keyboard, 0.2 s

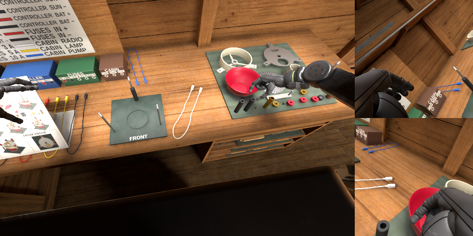R 319 499 403, -37 91 -18, -44 0 90, 21, tips 13 16 104, 13 63 106, 5 37 62, -8 34 56, -18 33 50. L -411 342 243, 16 91 39, -33 42 -84, 81, tips 13 10 103, 18 -89 104, 3 -90 105, -11 -90 102, -24 -88 86. Base. Camera 1444, 0 87 50, 100 0 0

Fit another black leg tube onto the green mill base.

R> d1 s1 x1
